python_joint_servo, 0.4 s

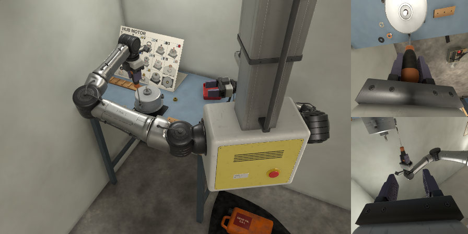R joints 47 28 -56 111 109 -33 -48, 452 60 1008, -2 100 0, -100 -2 0, 56. L joints 106 65 -91 99 99 -102 164, 500 403 1081, 0 0 -100, -78 -63 0, 29. Torso joints 273. Base. Camera -666 279 1922, 72 -3 -69, -9 -100 -4
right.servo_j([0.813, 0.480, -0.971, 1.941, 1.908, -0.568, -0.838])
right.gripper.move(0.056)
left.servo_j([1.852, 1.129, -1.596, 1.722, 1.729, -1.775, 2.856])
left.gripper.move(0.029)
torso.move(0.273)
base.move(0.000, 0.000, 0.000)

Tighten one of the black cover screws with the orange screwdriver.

left.servo_j([1.840, 1.132, -1.598, 1.729, 1.722, -1.763, 2.858])
left.gripper.move(0.024)
